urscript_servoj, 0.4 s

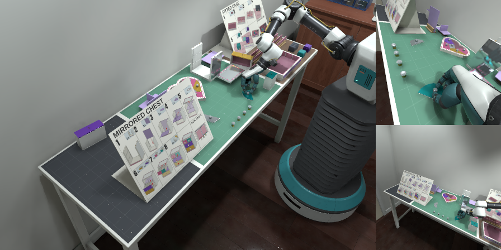R joints 0 108 115 -113 44 -93, 486 -361 24, 19 27 -94, 81 -59 0, 4, tips 15 33 123, 16 60 124, 6 43 73, -10 40 65, -21 39 59. Torso joints 195. Base. Camera 1494 444 997, -44 -56 -70, -81 59 3
servoj([0.0050, 1.8921, 2.0056, -1.9703, 0.7638, -1.6237])
rq_move(245)
set_thumb([0.015, 0.033, 0.123])
set_index([0.016, 0.060, 0.124])
set_middle([0.006, 0.043, 0.073])
set_ring([-0.010, 0.040, 0.065])
set_little([-0.021, 0.039, 0.059])
set_torso([0.195])
set_base([0.000, 0.000, 0.0000])

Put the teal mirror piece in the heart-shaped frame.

servoj([-0.0231, 1.9203, 2.0037, -1.9792, 0.7340, -1.5934])
rq_move(229)
set_thumb([0.015, 0.029, 0.124])
set_index([0.015, 0.065, 0.126])
set_middle([0.006, 0.043, 0.074])
set_ring([-0.010, 0.040, 0.066])
set_little([-0.021, 0.039, 0.060])
